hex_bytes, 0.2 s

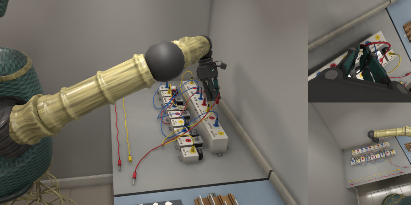R 268 626 1121, 26 91 -33, -64 -10 -76, 12. Base. Camera 810, 0 51 86, 100 -1 0

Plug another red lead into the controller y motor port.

7C57DF8AA80D802808FFF800800800
